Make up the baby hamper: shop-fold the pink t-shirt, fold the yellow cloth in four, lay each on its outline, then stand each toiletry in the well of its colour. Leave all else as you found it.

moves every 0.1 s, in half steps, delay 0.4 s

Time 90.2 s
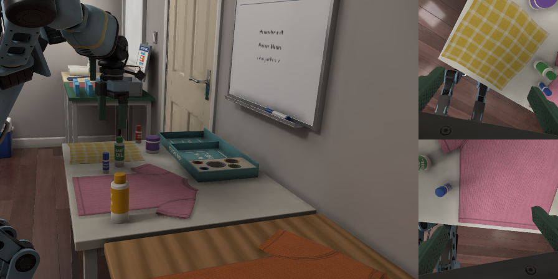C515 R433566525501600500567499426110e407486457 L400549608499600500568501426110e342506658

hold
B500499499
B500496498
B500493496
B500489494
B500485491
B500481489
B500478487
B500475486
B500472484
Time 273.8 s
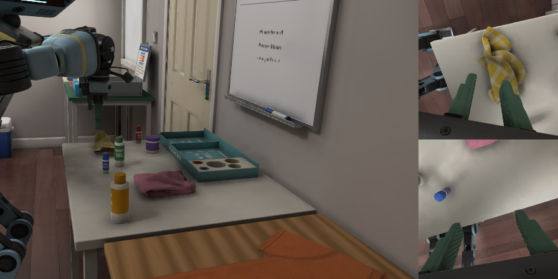C515 R423567521501600500528500404070e393523451 L391578623500600500600500493032e361513694

L502486493500528500500
L501492496500520500500
hold
L500500500500502500500
hold
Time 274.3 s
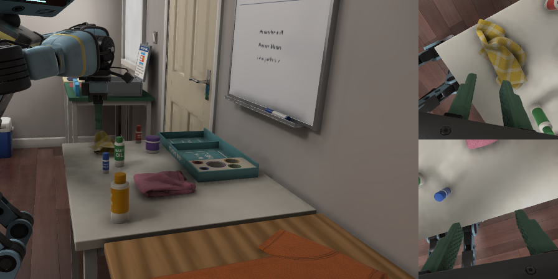C515 R423567521500600500528500404070e393523451 L392570619500600500595500468032e363509691

hold
R496502508500498500496 L503500503500508500500
R491502516500496500492 L509500507502516499500
R484504527500496500500 L515500514502520499500
R477508538500496500496 L520500516500520500500
R473510550500496500500 L524500521500518500500
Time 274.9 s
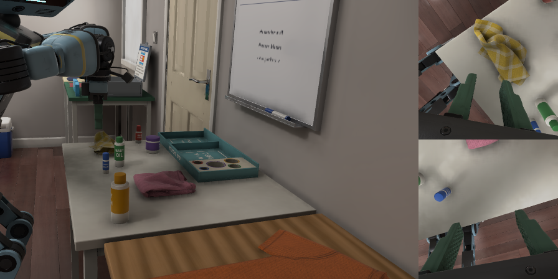C515 R423567521500600500528500404070e393523451 L392570619500600500592500462032e363509690

R469510557500494500496 L528500524500518500500
R467512562 L533500527500520500500e494500506
R464514566501496502496 L534500526500520500500
R465516565501496502500 L534498524500520500500
R467516564500494500495e540492560 L531500523500520500497
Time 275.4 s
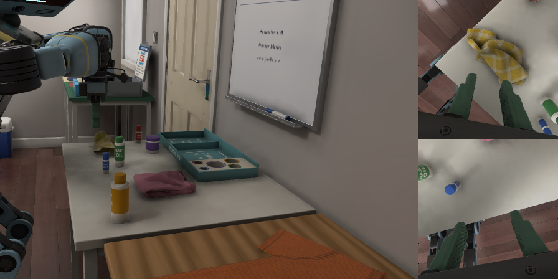C515 R419569530501600500532500405058e398523456 L396570622500600500585500447032e362511692

R470516561500494500500 L531500521501520497500
R475516555 L529500515501518497500
R477520550501498502500 L526500508500518500500
R480522547501498502495 L527504503500516500500
R483526548500500500500 L529506498500516500500
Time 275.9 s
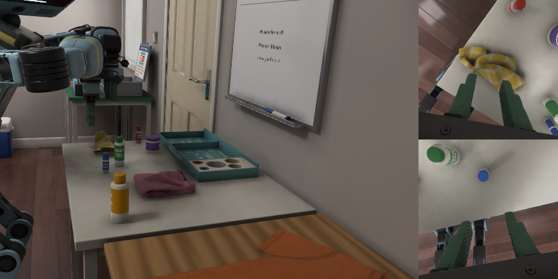C515 R410573547500600500536500407045e410523470 L405570629500600500573500432030e361512693

R482532551 L531508491500514500500
R484534552 L533510486500514500500
R485536550500500500495 L533510484502516499500
R487536547 L532510483501516497500
R487534543 L530510483499516498500
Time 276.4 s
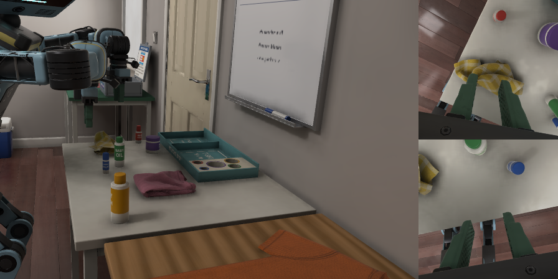C515 R404578560500600499538500408040e417524485 L412570631500600500563500422029e364514691

R488530538e507512540 L526510484500516500500
R492526530502500499495 L523508486500514500500
R495518521 L515506488500514500500
R496512514 L510504492500514500500
R498504507 L505502496500510500500
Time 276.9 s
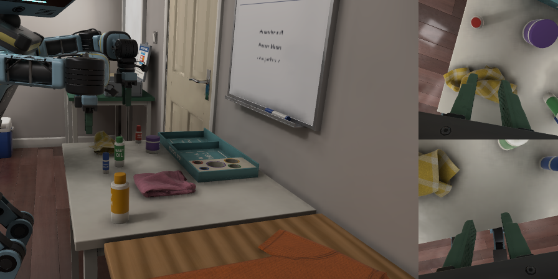C515 R400588574500600499538499407035e421530501 L421573627500600500549500413029e369516685

hold
L500500500
R500500500
R500500500501498502500
R501500502501486502500
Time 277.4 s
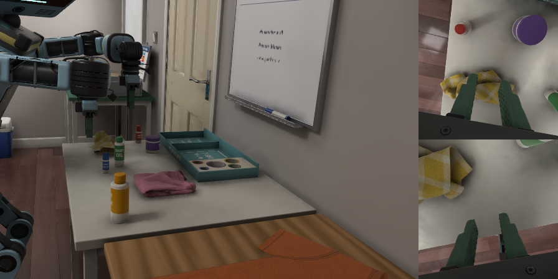C515 R399592579500600500538500407030e422532506 L425575624500600500538500408029e372517681

R501502504500476500503
R502504506500470500500
R503506508500468500500
R501506510500468500500
R503508514500468500503
R505508515502468499500
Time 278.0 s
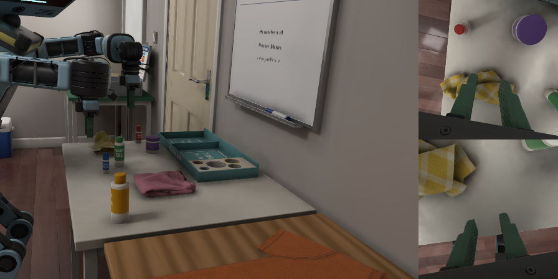C515 R399592580500600500544500410030e422532507 L425575624500600500538500407029e372517681

R505510515502470499500e500498517
R503510516500470500500
R504510518500468500503
R507510519500468500500
R507510519502470499500
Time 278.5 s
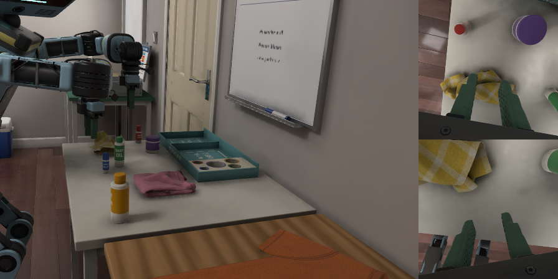C515 R400594583500600500570500429036e422533509 L425575624500600500538500408029e372517681

R506510517502470499500
R503510516500468500503
R503508516500468500500
R505508513500470500500
R504506511500470500500
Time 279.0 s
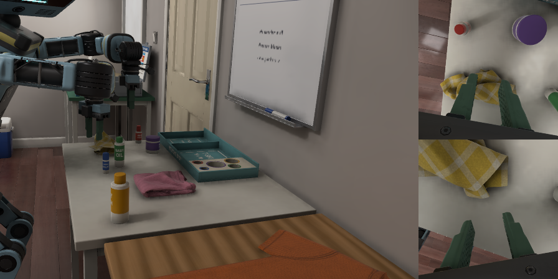C515 R401597588500600500588500452039e422534514 L425575624500600500538500408029e372517681

R501504510502470499500e500494511
R503504508502468499500
R501502504500470500503
R501502502500482500500
R500500500
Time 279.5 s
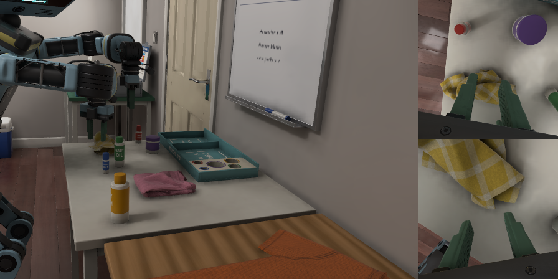C515 R402599591500600499597500476042e422535518 L425575624500600500538500408029e372517681

hold
hold
hold
hold
R500504500
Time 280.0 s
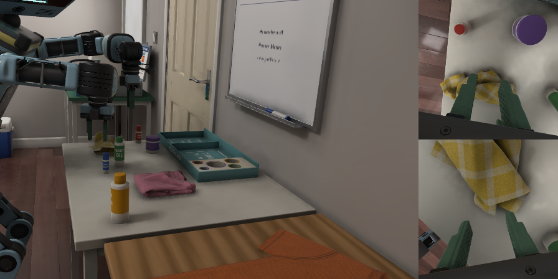C515 R403600592500600500600500499045e422534519 L425575624500600500538500408029e372517681

R500508500500500500497
R499514503
R499518503
R499524503
R499526503
R499528503
R499528503500500500497
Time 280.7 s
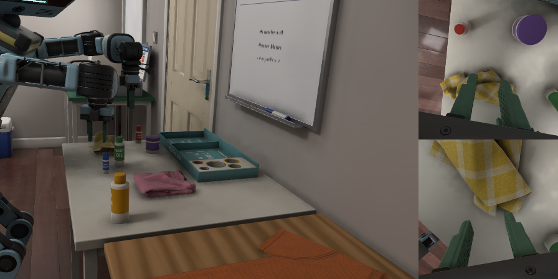C515 R403601592500600500600500499042e422535519 L425575624500600500538500408029e372517681

R499526503
R499520503
R499514503
R500510500
R500506500
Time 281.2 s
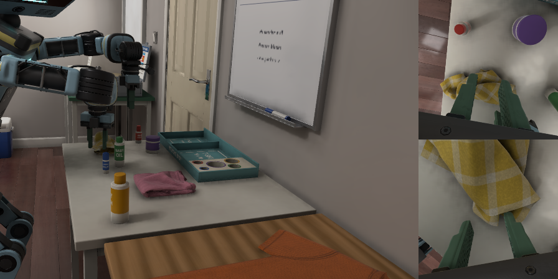C515 R402608593500600500600500499042e421540520 L425575624500600500538500408029e372517681

hold
hold
hold
R502500499500502500495
R504500501500502500490
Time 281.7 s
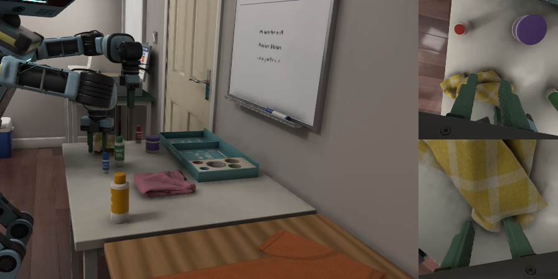C515 R402612594500600500600500499039e421542521 L425575624500600500538500408029e372517681

R506500500
R504500501500500500494
R504500501
R504500501500500500495
R506500500
R506500500502500499496
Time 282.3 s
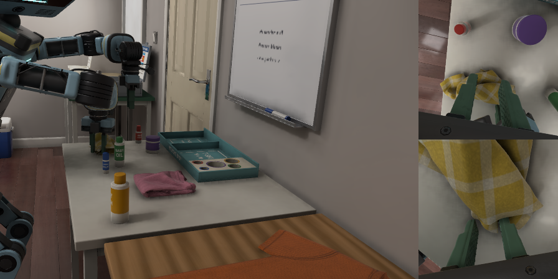C515 R403612594500600500600500498023e421542521 L425575624500600500538500408029e372517681

hold
R504500499500500500496
R506500500
R506500500500500500497
R504500501
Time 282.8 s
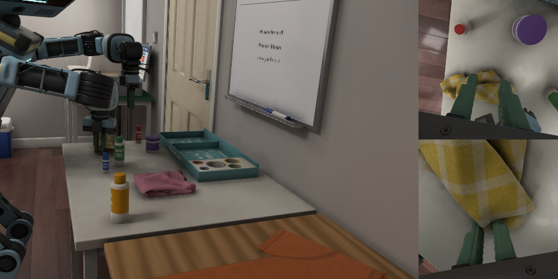C515 R404612594500600500600500498014e421542520 L425575624500600500538500408029e372517681

R504500501500500500495
R506500500
hold
R504500499
hold
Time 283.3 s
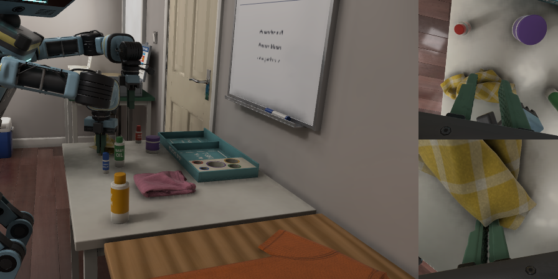C515 R406612594500600500600500498003e421542520 L425575624500600500538500408029e372517681

R500500500
hold
hold
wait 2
R499496498500504500500e502492499
R497490497500508500500e502488499
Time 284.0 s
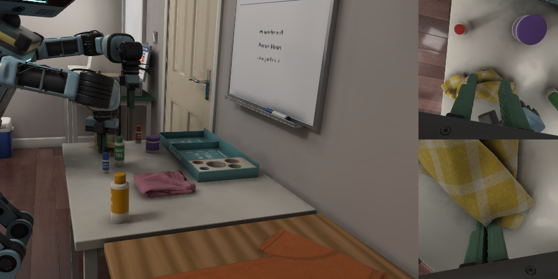C515 R406612594500600500600500498003e421542519 L425575624500600500538500408029e372517681

R496484495500510500500
R496478495500510500500
R495476491500510500500
R493476492500510500500
R491480493498510501500
R489484493498510501500
R487488494500518500500
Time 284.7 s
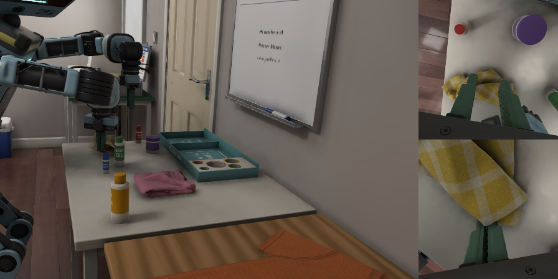C515 R406609593500600500600500492003e422539519 L425575624500600500538500408029e372517681

R485492494502524499500
R483496493502526499500
R480496492500526500500
R478496491500528500500
R474496492501528497500
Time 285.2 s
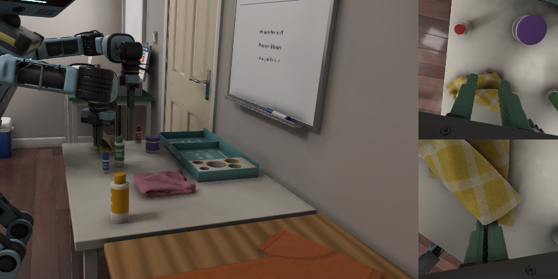C515 R403604591500600500598500483003e422537517 L425575624500600500538500408029e372517681

R473496490501528497500
R471496491502526499500e500498500
R471496489500526500500
R471496489500528500500
R471498489502528499500
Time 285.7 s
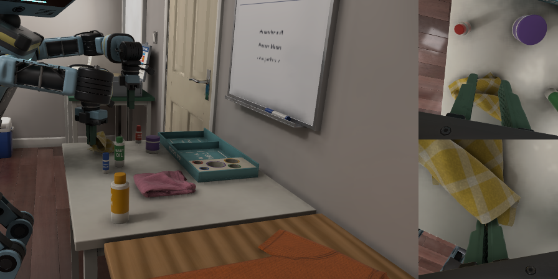C515 R397603589502600501590499456003e422538516 L425575624500600500538500408029e372517681

R471498491502526499500
R473498490500526500500
R475498490500528500500
R476498491502528499500
R478498493501526497500
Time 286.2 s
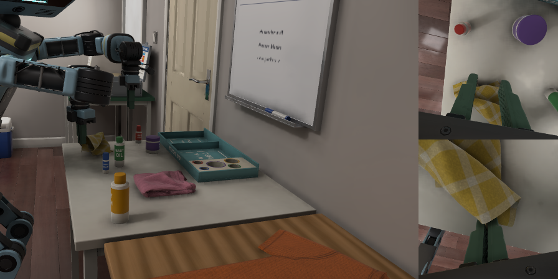C515 R390602586503600503576499435003e422539516 L425575624500600500538500408029e372517681

R483498493499526498500
R485498494500528500500
R490500497502528499500
R495500498502526499500
Re501494502
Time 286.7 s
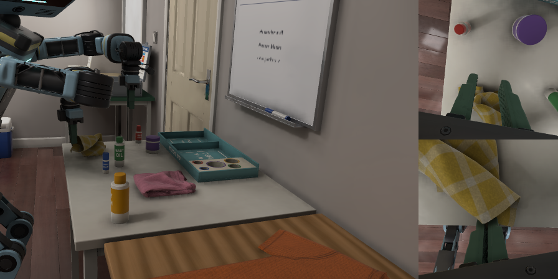C515 R383601584505600503558500418003e421541517 L425575624500600500538500408029e372517681

R500500500500506500500
hold
hold
hold
hold
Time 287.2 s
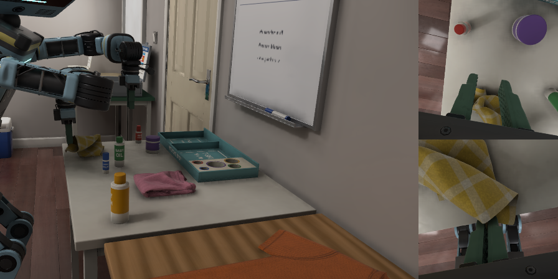C515 R381601583506600503539500408003e421542518 L425575624500600500538500408029e372517681

R500496500
R500492500
R501484497
R501476497
R501470497
R501466497499500498500
R502464495
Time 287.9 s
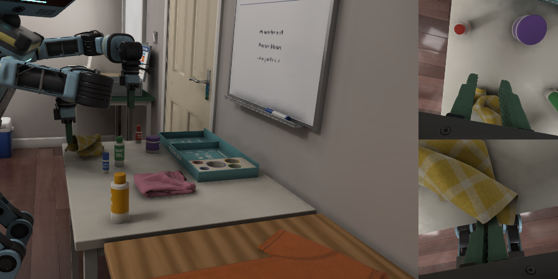C515 R381601583506600503538500408003e421541518 L425575624500600500538500408029e372517681

R501462496
R502460495
R502460495
R501462497
R501464497
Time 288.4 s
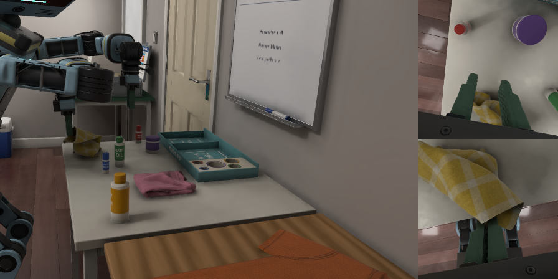C515 R381592582507600503538500408003e422537518 L425575624500600500538500408029e372517681

R501470497
R501474497
R501482497
R502488499
hold
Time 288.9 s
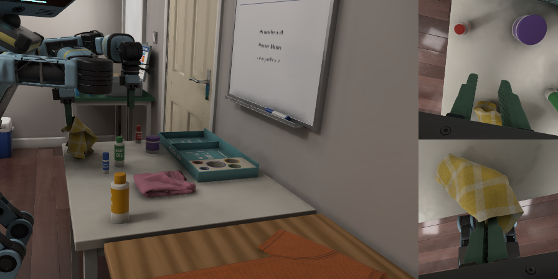C515 R381582581507600503538500408003e422530517 L425575624500600500538500408029e372517681

R500498500
hold
hold
hold
hold
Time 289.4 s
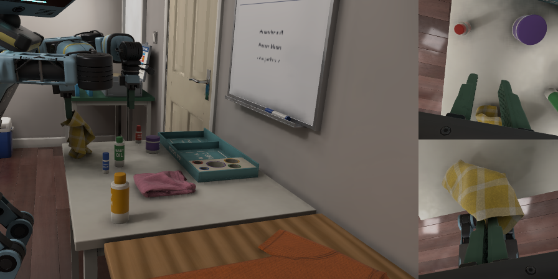C515 R382577581507600503538500408003e422528516 L425575624500600500538500408029e372517681

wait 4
R500498500503500501500 L500500500497506497500
R503494501506500504500 L499498503494510494500
R505490502506500506500 L498496505491512493500
R508486504506500504500 L494496508492512494500
R510480503506500504500 L493496511492514494500
R510476505506500504500 L492494513492514494500e479502526
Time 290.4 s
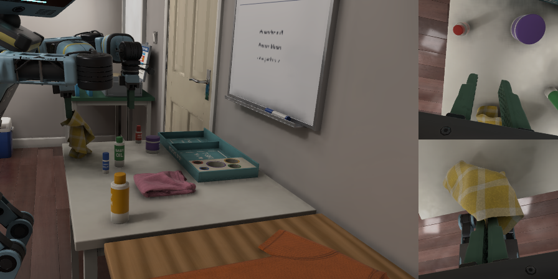C515 R382577580506600503538501408003e422528516 L425575624501600499537499407029e372518681

R513474506506500506500 L488494515491512493500e474500530
R515472506506500506500 L486492515491512493500e473500531
R517468505508500504500 L487492517492514494500
R518466504508500504500 L487494517492514494500
R518464504506500504500 L488492519492512494500
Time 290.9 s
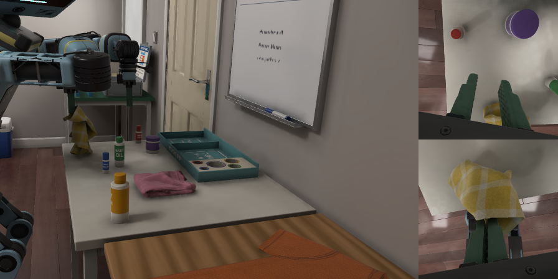C515 R384572582501600510538508408003e422528511 L423573627507599490524489403029e367519688

R519464506506500506500 L485492518492512494500
R519462506506500506500 L485492518492512494500
R519462506506500504500 L484494516492514494500
R519464506506500504500e499484484 L486494513492514494500
R519464506508500504500 L487494511492512494500
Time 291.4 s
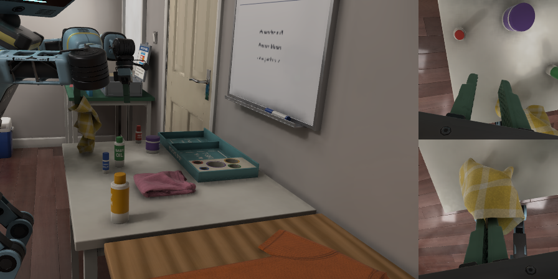C515 R388563583497599516538516409003e422525506 L420571632511598481511480403029e360520696

R517466505508500504500 L488496508492512494500
R517468505506500506500 L487498506492512494500
R517468507508500506500 L489498504491512493500
R520466508510500503500 L488498502490512491500
R519464506510500503500 L485498499492512488500
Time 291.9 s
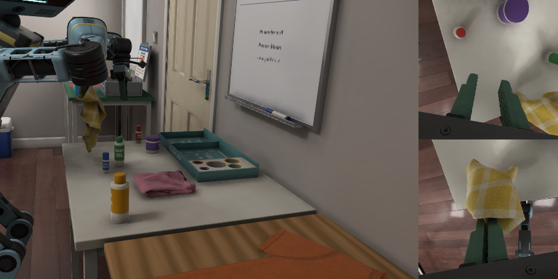C515 R393554584493597521537522410003e421522502 L416570635513595473500473404029e352522702

R520462508510500505500 L482498498492510488500
R520460508510500505500 L480498496490510489500
R522458509510500503500 L478498497490512489500
R522458509510500503500 L475498496492512488500
R522458509510500505500 L477498495492510488500
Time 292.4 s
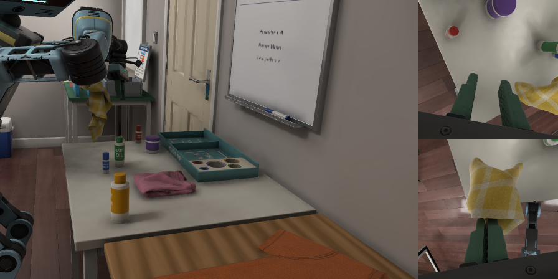C515 R398545586489595528536531412003e421521500 L413569636517592464486466407029e346526707

R522460509510500505500 L477498493492510490500
R522460509510500503500 L477500493490512491500
R520462508510500503500 L477498493490512489500
R518464509510500503500 L477498493492510488500
R518468509510500505500 L478498493492510488500
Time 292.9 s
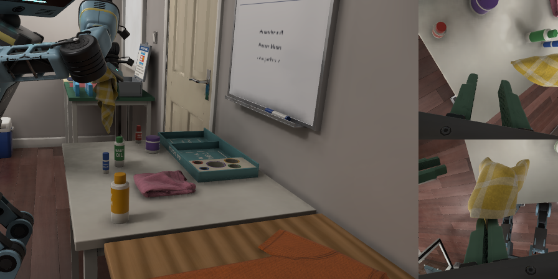C515 R404534588485592537535540415003e420519499 L407568635523586454473460412029e337529712

R515470507510500505500 L483498493490512489500
R513476506510502505500 L485498494490512489500
R510478505510502503500 L488498496492510488500
R508486504510500503500 L490498497492510490500
R503490503510500503500 L494498496492510490500
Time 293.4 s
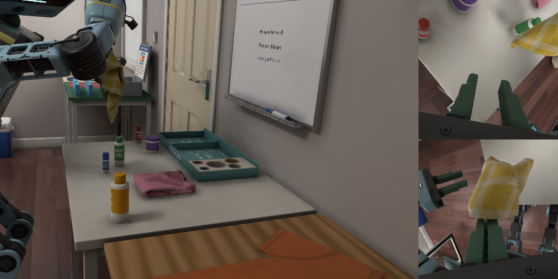C515 R409524590481588545534548419003e420517500 L401568633526579445460457419029e329532715

Re499502490 L499498498494506494500
R501498502503500501500 Le496494501
L500500500
hold
hold
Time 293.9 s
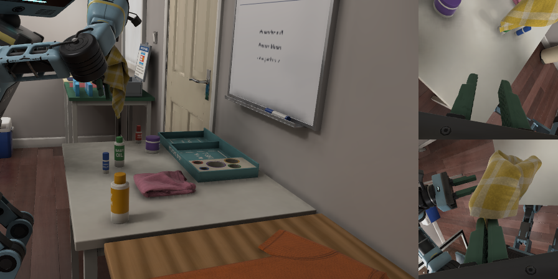C515 R411519591479582553531557424003e420518500 L398567632528571435447455428029e323534716

hold
hold
hold
hold
hold
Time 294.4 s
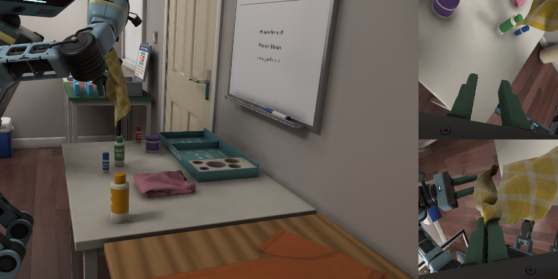C515 R411519592478582553531557424003e420518499 L398567632528570435447454429029e322533716

hold
hold
hold
hold
hold
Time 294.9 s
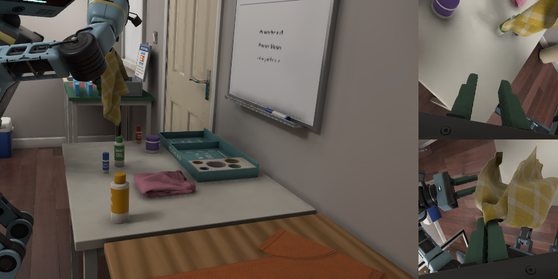C515 R411519592478582553531557424003e420518499 L398567632528570435447454429029e322533716

hold
hold
hold
hold
R503502503 L499500504504498505500
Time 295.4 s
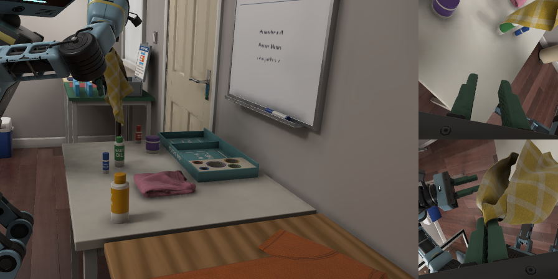C515 R411519592478582553531557424003e420518499 L398567632528570435447454429029e322533716

R507506508497500499500 L501502508507494508500
R512512517496500499500 L505502513508492510500
R515514524496500499500 L507500519508490512500
R519520529497500499500 L509498525508490512500
R521522531497500499500 L509500526508492512500
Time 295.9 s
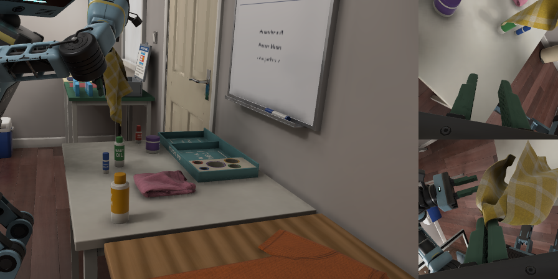C515 R412519592479582553531557424003e420518499 L398567632527572436449455427029e323533716

R522524533497500499500 L510500528508492512500
R522526533497500497500 L512498528508490510500
R519528531 L511500526508490510500
R518528528497500499500 L510500522508492512500
R513528519496500499500 L508500518508492512500
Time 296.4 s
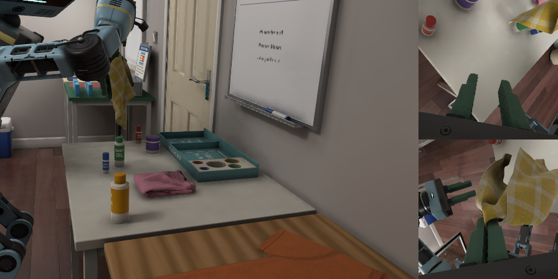C515 R417524599479584549532554422003e421518506 L400567638524579444460456420029e325531716

R508526512 L509500514508490512500
R502528506497502497500 L507502508508486512500
R499528503497502497500 L506502504510484511500
R497528499495500498500 L505504502510484511500
R495528498 L505504502510484511500
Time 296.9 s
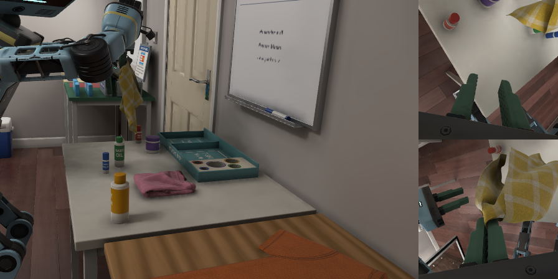C515 R421531606480586546533551420003e422520513 L402567644519586452471458414029e328529715

R495530498496500499500 L506506504508482512500
R492532496496500499500e501506496 L505506502508482512500
R492532496495500498500 L504506501510482511500
R492530496495500498500 L504504499511484513500e524484490
R490530495 L502504499511484513500
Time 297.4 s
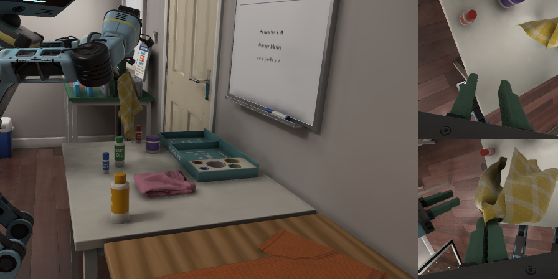C515 R421539606482588544533547418003e422523513 L404568645516591463489464407029e334527713

R490530495496500499500 L502506499510484511500
R490530495495500498500 L501506497507486508500
R486528496495500498500 L501504496506488506500
R483526493495500498500 L499502496506490504500
R482526491493500498500 L497502492506490504500
